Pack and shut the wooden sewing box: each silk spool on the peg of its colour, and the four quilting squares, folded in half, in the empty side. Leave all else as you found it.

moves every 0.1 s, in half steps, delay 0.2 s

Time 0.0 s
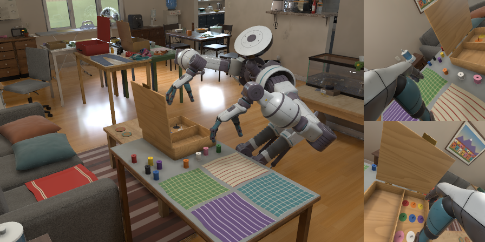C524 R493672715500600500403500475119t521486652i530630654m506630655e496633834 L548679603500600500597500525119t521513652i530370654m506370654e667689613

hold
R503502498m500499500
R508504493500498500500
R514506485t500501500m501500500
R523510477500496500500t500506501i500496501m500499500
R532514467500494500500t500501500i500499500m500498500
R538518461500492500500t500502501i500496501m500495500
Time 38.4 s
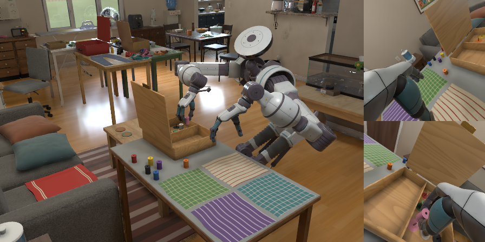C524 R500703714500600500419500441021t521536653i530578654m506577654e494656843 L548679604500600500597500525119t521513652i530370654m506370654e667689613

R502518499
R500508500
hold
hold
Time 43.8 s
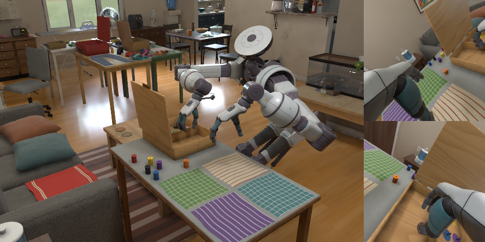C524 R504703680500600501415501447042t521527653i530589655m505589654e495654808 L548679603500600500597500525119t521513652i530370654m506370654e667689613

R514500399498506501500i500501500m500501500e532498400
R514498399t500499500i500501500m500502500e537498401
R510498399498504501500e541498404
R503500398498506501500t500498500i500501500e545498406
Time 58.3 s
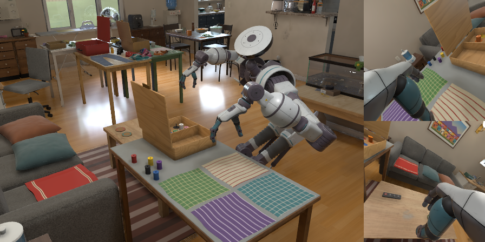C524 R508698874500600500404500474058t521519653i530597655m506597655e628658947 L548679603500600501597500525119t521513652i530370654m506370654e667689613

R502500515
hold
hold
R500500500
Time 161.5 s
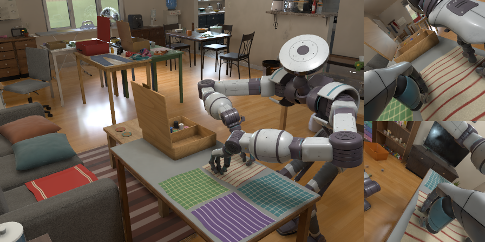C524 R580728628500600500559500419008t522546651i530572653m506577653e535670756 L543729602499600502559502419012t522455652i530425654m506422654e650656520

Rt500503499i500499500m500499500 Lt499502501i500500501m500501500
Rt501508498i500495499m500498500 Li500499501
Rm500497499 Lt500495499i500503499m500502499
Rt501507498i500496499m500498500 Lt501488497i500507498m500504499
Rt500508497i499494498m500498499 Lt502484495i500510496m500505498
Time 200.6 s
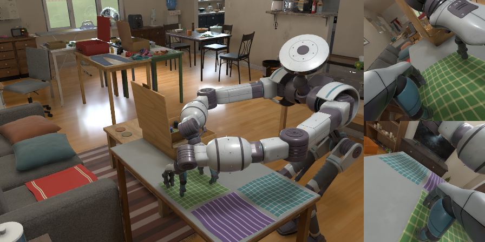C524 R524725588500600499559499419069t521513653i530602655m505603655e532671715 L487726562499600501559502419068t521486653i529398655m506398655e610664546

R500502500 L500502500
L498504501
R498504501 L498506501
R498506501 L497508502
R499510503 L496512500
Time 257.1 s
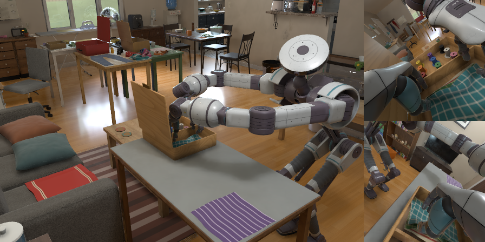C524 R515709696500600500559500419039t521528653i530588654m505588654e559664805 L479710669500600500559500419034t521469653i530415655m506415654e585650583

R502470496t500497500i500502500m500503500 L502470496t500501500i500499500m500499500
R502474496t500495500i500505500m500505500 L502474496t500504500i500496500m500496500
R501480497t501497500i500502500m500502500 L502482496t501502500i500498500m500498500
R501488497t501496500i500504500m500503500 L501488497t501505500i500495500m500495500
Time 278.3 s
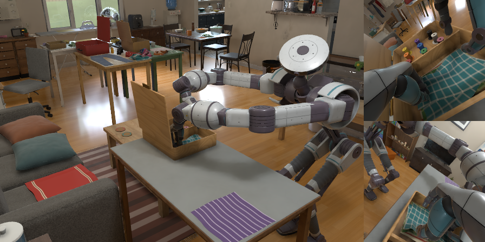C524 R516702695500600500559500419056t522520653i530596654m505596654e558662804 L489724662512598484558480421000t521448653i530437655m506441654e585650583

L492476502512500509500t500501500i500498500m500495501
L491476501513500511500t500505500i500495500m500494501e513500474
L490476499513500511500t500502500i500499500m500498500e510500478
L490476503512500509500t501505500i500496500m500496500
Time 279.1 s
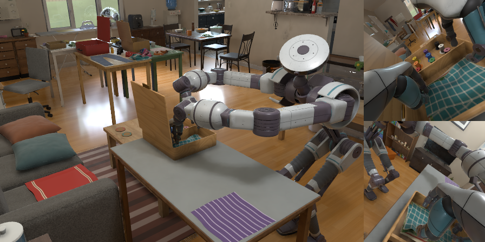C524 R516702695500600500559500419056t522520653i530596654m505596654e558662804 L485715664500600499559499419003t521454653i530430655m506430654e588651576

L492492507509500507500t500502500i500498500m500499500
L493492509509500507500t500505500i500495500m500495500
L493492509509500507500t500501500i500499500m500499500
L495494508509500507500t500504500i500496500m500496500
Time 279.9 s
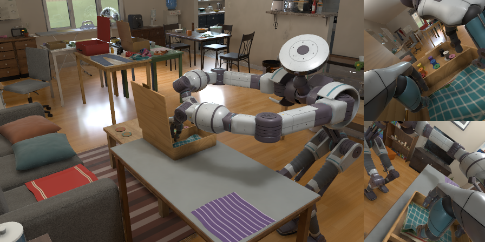C524 R516702695500600500559500419056t522520653i530596654m505596654e558662804 L482712667493599510559513420016t521460653i530424655m506424654e589656573

Lt500510500i500490500m500490500
hold
hold
hold
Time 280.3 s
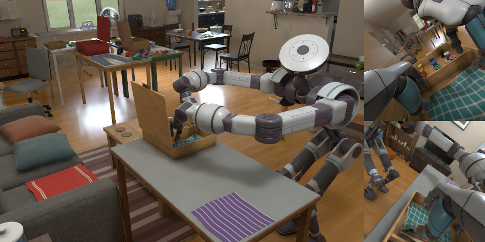C524 R516702695500600500559500419056t522520653i530596654m505596654e558662804 L482712668492599511559514420039t521471653i530412655m506412654e590656573

R502500496 L501496497t500502500i500499500m500499500
R503498494 L502492496496500498500
R506498487 L505482492494500497500t501503500i500497500m500497500
R509498483 L507476489491500493500t501501500i500499500m500499500e497464506
R513498478 L510470482490500492500t500504500i500496500m500496500
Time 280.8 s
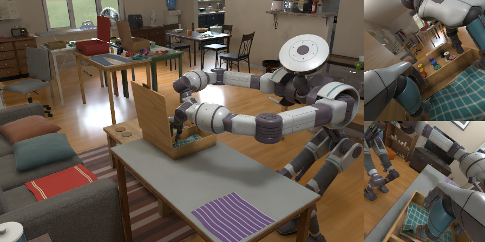C524 R516702694500600500559500419056t522520653i530596654m505596654e558662804 L482711667493599510559512420043t521474653i530410655m506410654e590655573

R516498472m500501500 L513466478488500491500t500502500i500499500m500499500
R524498462 L519470470489500493500t500505500i500496500m500496500
R533498450t500498500i500501500m500502500 L528474458491500493500t500501500i500499500m500499500
R545498434i500502500e480498474 L542486438t500504500i500496500m500496500e534480447
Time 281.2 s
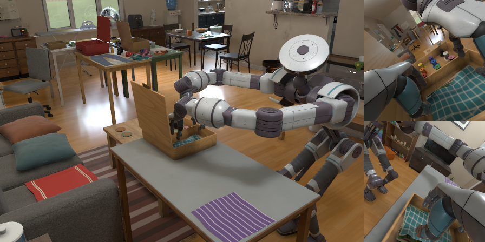C524 R519701689500600500559500419056t522520653i530596654m505596654e556662801 L484705663498600503559503419049t521477653i530407655m506407655e590647573

R554498422e476498468 L552494423t500501500i499499500m500499500e550488427
R560498416t500497500i500503500m500502500e472500461 L560500416t500504500i499496500m500496500e557496420
R561500418t500498500i500502500e472502456 L560502416t500501500i500499500m500499500e560502420
R559500419t500497500i500503500m500503500e471502455 L559500419t500504500i500496500m500496500e564502423
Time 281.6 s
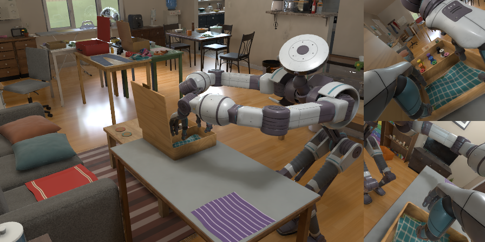C524 R527701678500600500559500419059t521518653i530598654m505598654e552662797 L492702653500600500559500419055t521480653i530404655m506404655e596644564

R559500419t500499500i500501500m500501500e470502450 L558500417t500501500i500499500m500499500e562504428
R558500417t500497500i500503500m500503500e469502444 L557500415t500505500i500496500m500496500e564504432
R554500415t500499500i500501500m500501500e468500438 L553500413t500501500i500499500m500499500e566504438
R549502410t500496500i500504500m501504500e466500432 L548504411t500504500i500496500m500496500e564508443
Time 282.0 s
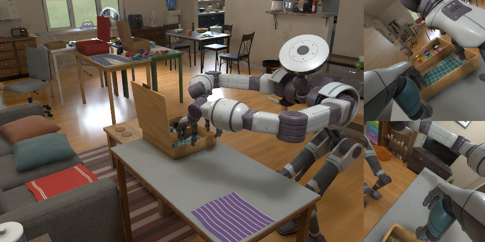C524 R539701661500600501559501419064t521516653i530600654m505600654e546662787 L504702636499600500559500419061t521482653i530401655m506401655e609645548

R542504410t500499500i500501500m501501500e467500424 L539504409t500501500i500499500m500499500e561512450
R536506407t500497500i500503500m500503500e468502419 L533506406t500504500i500496500m500496500e557514455
R529506404t500499500i500501500m500501500e470502413 L527506405t500501500i500499500m500499500e555514460
R521508402t500497500i500502500m500503500e472502410 L519508403t501504500i500496500m500497500e551514468
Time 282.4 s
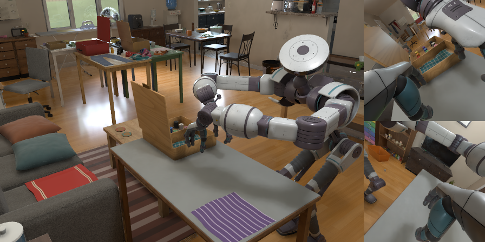C524 R549701643500600501559501419070t521513653i530603654m506603654e539662772 L514702618499600500559501419067t521485653i530398655m505398655e623646536

R516508402t500499500i500501500m500501500e476502408 L514508401t501501500i500499500m500499500e546514473
R514508401t500498500i500502500m500502500e480504407 L511510401t500504500i500497500m500497500e539514475
R513508400i500501500m500501500e483502405 L508510400t500501500i500499500m500499500e536516479
R511510401t500498500i500502500m500502500e488502405 L506508401t500503500i500498500m500497500e534514482
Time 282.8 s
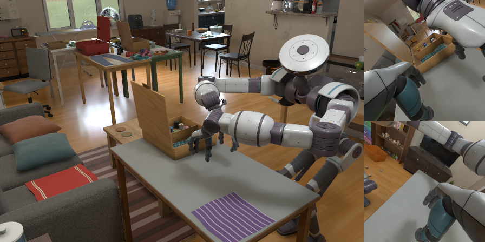C524 R554703624500600501559501419074t521511653i530605654m506605654e533662753 L519704598499600500559501419073t521488653i530395655m505396655e633649529

R511510401t500499500i500501500m500501500e493502406 L506508401t500501500m500499500e528512484
R511510401t500498500i500502500m500502500e498502406 L508510400t500502500i500498500m500498500e528512484
R511508401t500499500i500501500m500501500e500502405 L508510403e523512488
R511508401t500498500i500502500m500502500e505502406 L508510400t500502500i500498500m500498500e519510489
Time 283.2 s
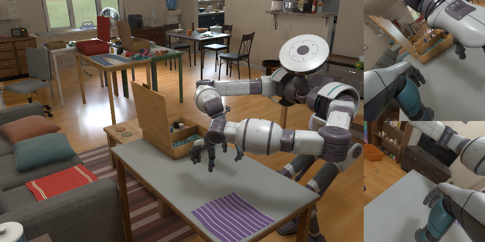C524 R557705604500600501559500419077t521510653i530606654m506607654e531663733 L520706578500600501559501419077t521490653i530394655m505393655e640652525

R511510401t500499500i500501500m500501500e510502406 L506508401e515510491
R509508402t500498500i500502500m500502500e512500407 L506508401t500502500i500498500m500498500e515508494
R511510401t500499500i500501500m500501500e517502406 L509510402e511508496
R511510401t500498500i500502500m500502500e521502406 L509510402t500502500e507508496
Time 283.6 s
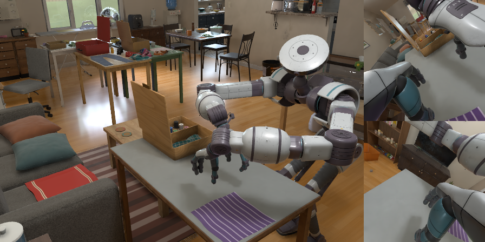C524 R559707581501600501559500419080t521508653i530608654m506608654e533663708 L522708556499600501559501419080t521492653i530392655m505391655e645655522

R511510401t500499500i500501500m500501500e526502406 L508508403500500500500i500499500m500499500e502506499
R511508401t500498500i500502500m500502500e528504407 L508510403t500502500i500499500m500499500e498506504
R511508401i500501500m500501500e535502405 L506508401i500498500m501498500e490504503
R511508401t500498500i500502500m500502500e539502405 L508510400t500502500e485506506
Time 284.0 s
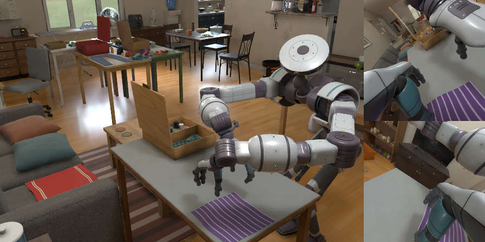C524 R561709563501600501559500419083t521507653i530610654m506610654e536663693 L524710538499600501559501419083t521494653i530390655m505390655e647657522

R509510402i499500500m500500501e543502407 L508510403e481506511
R507516410497500502500t500498500i500501500m500501500e545506415 L506518413i500499500m500499500e476508510
R507524426i500501500e542510429 L506526427e476510510
R504532456e526514457 L504534456
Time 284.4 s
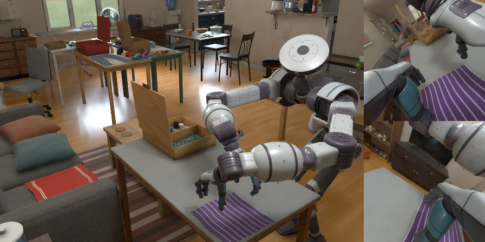C524 R564711540501600501559500419086t521505653i530611654m506611655e547664668 L525712515499600501559502419087t521496653i530389655m506389654e643659523

R500532484 L501534483
R497526499 L498526501
R497516502 L498516504
L498508501
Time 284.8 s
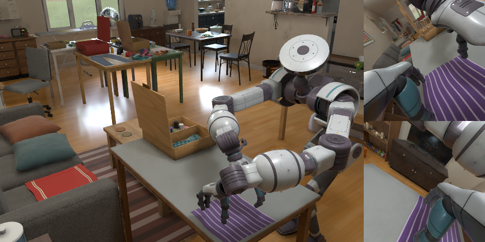C524 R565717532500600500559500419088t521504653i530612654m506612654e551667663 L526718507499600501559501419087t521496653i530388655m506388654e641661524

hold
R500500500
hold
hold
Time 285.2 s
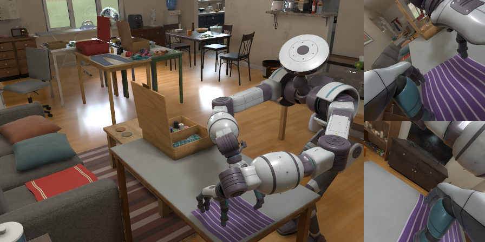C524 R565718532500600499559500419088t521504653i530612654m506612654e550668663 L526720507499600501559501419087t521496653i530388655m506388654e641662525

R500504500 L500504500
R500510500 L500510500
R500520500 L500520500
R500528500 L500526500
R500534500 L500534500
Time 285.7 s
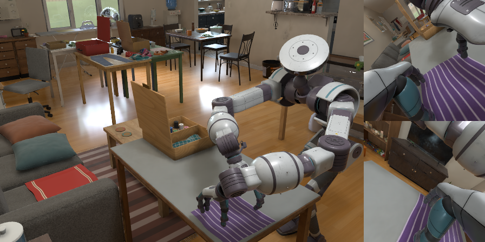C524 R565719532500600499559500419088t521504653i530612654m506612654e551669663 L526721507499600500559501419087t521496653i530388655m506388654e640663525

R500534500 L500534500
R500526500 L500528500
R501516502 L500516500
R501510502 L500510500
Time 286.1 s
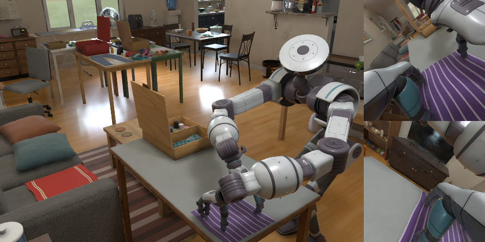C524 R564726532500600500559500419088t521504653i530612654m506612654e551673663 L526728507499600500559501419087t521496653i530388655m506388654e640666525

R500508500 L500506500
R500506500 L500506500
R500504500
hold
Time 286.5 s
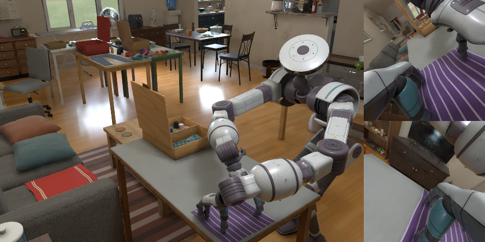C524 R565728532500600499559500419088t521504653i530612654m506612654e551674663 L526729507499600500559501419087t521496653i530388655m506388654e640667525

Lm500499500
Rm500501501
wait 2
Rt500503500i500498500m500499500 Lt500498500i500502500m500502501
R499506498t501507501i500496501m500498500 Lt500494500i500503500m500502500
Rt500503500i500498500m500499500 Lt501486500i500507500m500505500
Rt500504500i500497500m500496500 L501506497t501480499i500512500m500508499
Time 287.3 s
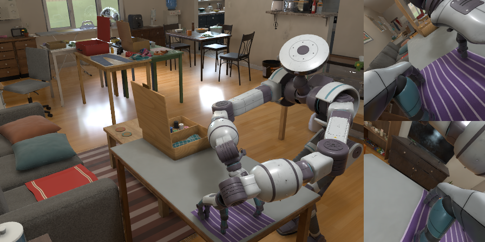C524 R565728532500600499559499419086t521505653i530611654m506612654e551674664 L526729508499600501559501419086t521495653i530389655m506389654e640667525

Rt500508500i500496500m500497500 Lt501481499i500512500m500509500
Rt501515500i500491500m500494500 Lt500487499m500508500
Rt501520500i500488500m500492500 Li500507499m500507500
Rt501516500i500491500 Lt500499500i500506499m500506500
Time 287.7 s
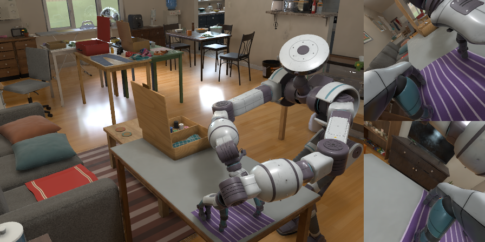C524 R565728532500600499559499419082t521507653i530608655m506611654e551674663 L526729507499600500559501419062t522479653i530398655m506396654e640667525

Rt501510500i500494500m500495500 Lt500501500
Ri500496500m500495500 Lm500503500
Ri500497500
Rt500501500i500500499m500499500 Lt500505501i500500501m500500501
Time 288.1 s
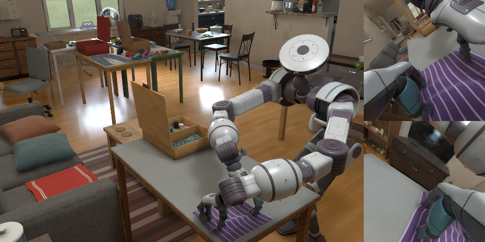C524 R564728533500600500559500419061t521520654i530598655m506603654e551674663 L526729508499600501559501419050t522474652i530403654m506403654e640667525

Rt500496500i500504500m500503500 Lt499511501i500495500m500495500
Rt500492500i500507500m500505500 Lt499514501i500492500m500492500
Rt500491499 Lt500513500i500492500m500492500
Rt501491499i500504500 Lt500513500m500494500
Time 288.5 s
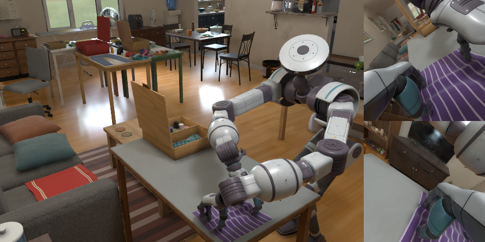C524 R565728532500600500559500419060t521519654i530598654m506600654e551674663 L526729508499600501559501419054t522477653i530403655m506403654e640667525

Rt501493500i500503500 Lt500511500m500496500
Rt500498500i500503500m500502500 Lt500505500m500496501
Rt500501501m500502501 Lt500499500
Rt500504500i500499500m500499500 Lt500496500i500502500m500500501
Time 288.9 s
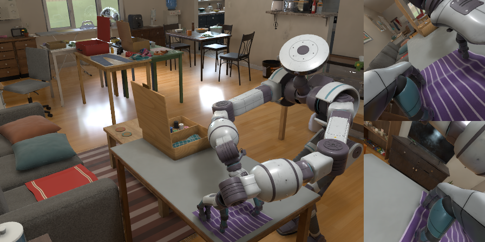C524 R565728532500600499559499419073t522510653i530603655m506604654e551674663 L526729507499600500559501419074t521490653i530396654m506396654e640667525

Rt500505500i500498500 Lt500495500
Rt500512500i500493500m500497500 Lt500488500i500507500m500503500
Rt501518499i500489500m500495500 Lt501481499i500511499m500506499
Rt501520498i500488499m500493499 Lt501480498i500512499m500508499
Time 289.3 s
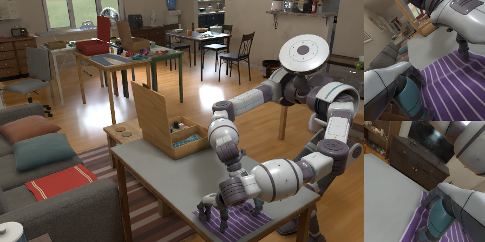C524 R565728532500600499559500419070t521512653i530603655m506603654e551674663 L526729507499600501559501419070t521487653i530398654m506396654e640667525

Rt501518498i500489499m500493499 Lt501483498i500511499m500509499
Rt501509499m500493500 Lt500491499m500507500
Rt500502500 Lt500499500i500504500
Rt500498501m500496501 Lm500503501
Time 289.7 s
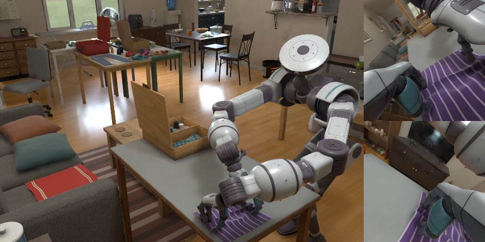C524 R565728532500600499559499419043t522531652i530593654m506596653e551674663 L526730507499600500559501419042t522469651i530409654m506405653e640667525

Rt500495501i500499500m500499500 Lt500504501i500500501m500500501
Rt499490501i500504500m500503500 Lt499508502i500496501m500497501
Rt499487501i500507500m500505500 Lt499511501i500493500m500495500
Rt499487501i500507500 Lt499510501i500493500
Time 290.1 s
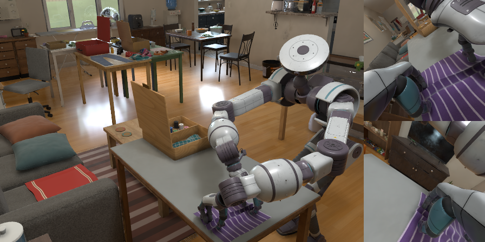C524 R565728532500600499559499419040t522531652i530590654m506592654e551674663 L526729507499600501559501419043t522472652i530410654m506407654e640667525

Rt500488501 Lt500511500i500494500m500496500
Rt500489501i500502501 Lt500510500i500498500
Rt500490501i500500501
Rt500490501 Lt500505501m499499501
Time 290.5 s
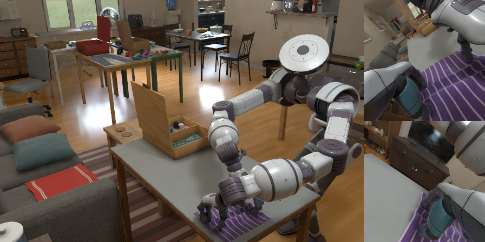C524 R565728532500600499559500419054t521522653i530597654m506597654e551674663 L526729507499600500559501419057t521481653i530403654m506403654e640667525

hold
Lt500497500i500501500
Rt500496500 L499506498t500492500i500503500m500501500
Lt501490499i500505500m500502499
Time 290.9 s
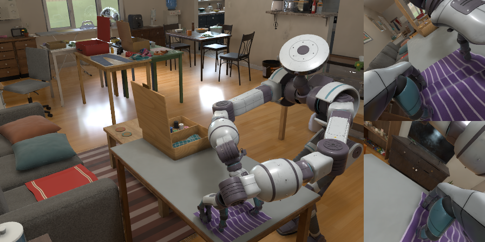C524 R565728532500600499559500419060t521517653i530597655m506597654e551674663 L526729508499600500559501419060t521483653i530403654m506403655e640667525

Rt501497500
Rt501499500i500499499 Lt500494500m500502500
Rt501505500i500496499m500499500 Lt500497500m500502500
Rt501510499i500493499m500497500
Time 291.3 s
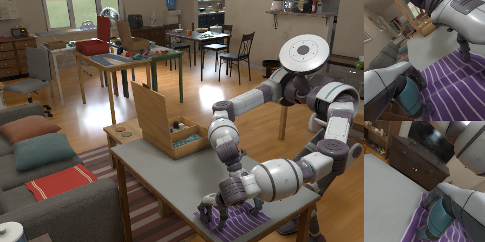C524 R565728532500600499559500419060t521516653i530596655m506597654e551674663 L526729507499600500559501419050t522476653i530407654m506405654e640667525

Rt501516498i500490499m500495499
Rt501520497i500489499m500494499 Li500501500m500501500
Rt501518497i500490499m500493499 Lt500493499i500504500m500503500
Rt501512498i500493499m500494499 Lt500487498i500507499m500504500
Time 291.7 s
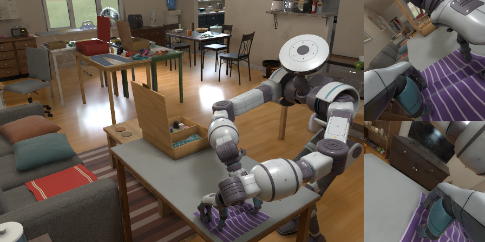C524 R564728533499600500559500419046t522525652i530588654m506593654e551674663 L526729507499600500559500419049t522476653i530408654m506406654e640667525

Rt500503500m500495500 Lt500486498i500509499m500505500
Rt499497502i500498501 Lt500492499
Rt499495502i500499501m500499501 Lt500498500m500503500
Rt499495502i500501501 Lt500501501m500503500
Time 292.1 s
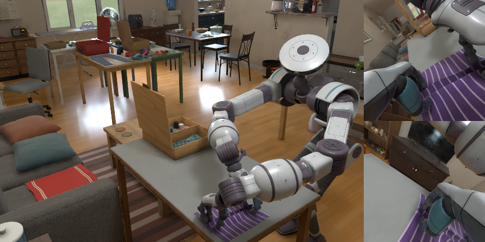C524 R565728532500600499559499419026t522538651i530582653m506586653e551674663 L526730508499600501559501419031t522464651i530414654m506411654e640667525

Rt500494501i500504500m500502501 Lt500502501i500500501
Rt499492501i500507501m500503501 Lt500503501
Rt499491502i500507501
Rt499491502i500506501 Lm500501500
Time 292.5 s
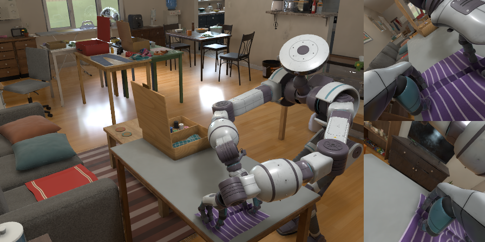C524 R565728532500600499559499419029t522535652i530583654m506586654e551674663 L526729508499600500559501419030t522465652i530416654m506413654e640667525

Rt500496501i500502500m500499500
Ri500499500m500498500
Rt500499500i500499500m500499500 Lm500500501
Rt500501500i500496500m500497500 Lm500499500
Rt500503500i500497500m500499500 Lt500496500i500503500m500501500
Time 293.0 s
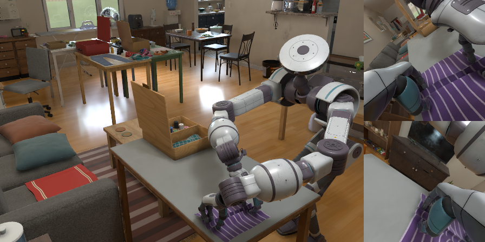C524 R565728532500600499559500419035t521532653i530588655m506587654e551674663 L526729508499600501559501419030t522466652i530416654m506415654e640667525

Rt501510498i500493498m500497499 Lt500491498i500506499m500503499
Rt501518496i500488497m500495498 Lt501487497i500509498m500504499
Rt501518495i500489497m500494498 Lt501485496i500511497m500506499
Rt501512497 Li500510497m500505499
Rt501506499i500496500m500496500 Li500506499
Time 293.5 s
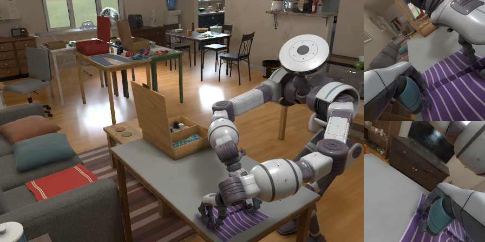C524 R564728533500600500559500419017t522543651i530579653m506582653e551674663 L526730508499600501559501419017t522456651i530421653m506418653e640667525

Lt500500501
Rt500501500m500497500 Lt499504502i500498501m500501500
Rt500499501m500497500 Lt499506503i500497502m500501501
Rt499495502i500501501m500499501 Lt499506502
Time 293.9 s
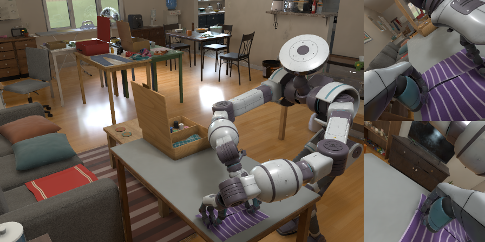C524 R565728532500600499559499419005t523551649i530574652m506579653e551674663 L526730507499600501559501419004t523449649i530428652m506421653e640667525

Rt499493502i500502501 Lt500505502i500497502
Rt499494502 Lt500504501
Ri500502501
Rt500497502i500503501 Lt500503501
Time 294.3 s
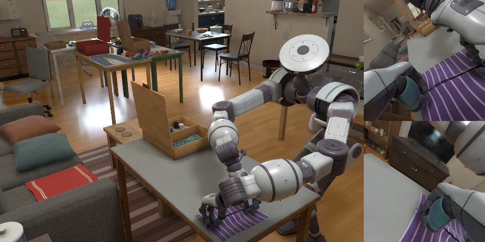C524 R565728532500600499559499419008t522547651i530574653m506577653e551674663 L526730507499600500559501419010t522455651i530427653m506421654e640667525

R500504500m500501501
Rt500495502 Lt500504501i500497501m500500501
Ri500501501m500499501 Li500498501m500501501
Rt500498501i500501501m500501500 Lt500502501m500499501
Rt500503500i500498500m500499500 Lt500497500i500502500m500500499
Rt501507498i500496499m500497499 Lt500492498i500504499m500502499
Rt501511497i500493498m500495499 Lt501488497i500507498m500504499
Rt501514495i500492497m500495498 Lt501485495i500510496m500505498
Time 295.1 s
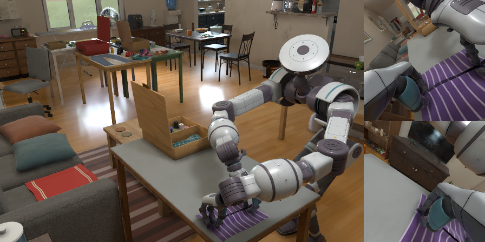C524 R565728532500600499559500419011t522545652i530576654m506577654e551674663 L526729507499600500559501419013t522457653i530426654m506422654e640667525

Rt501511496i500492497 Lt501489496m500504499
Rt501509497m500497499 Lt501491497i499508497m500503499
Rt501509497
Ri500492498
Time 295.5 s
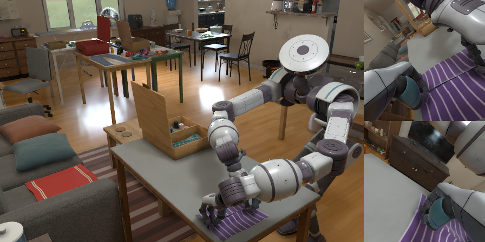C524 R565728532500600499559499419000t522553650i530573653m506572652e551674663 L526730507499600501559501419000t522448650i530430653m506427652e640667525

Li500509497m500501500
Rt501509497 Lt501491497
Ri499491497m500498499 Li500510497m500501500
Rt501510496 Lm500501500
hold
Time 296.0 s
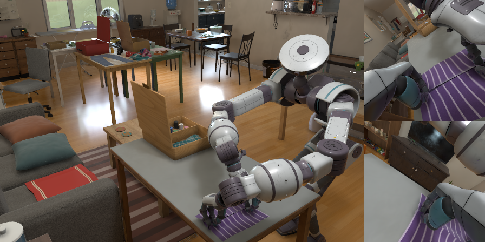C524 R565728532500600499559499419000t522553650i530573653m506571653e551674663 L526730507499600501559501419000t522447650i530430653m506429652e640667525

Lt501490497m500502500
hold
Rm500498500 Li499510497
Lt501489496i499511496
Lm500502499
Li500512496
hold
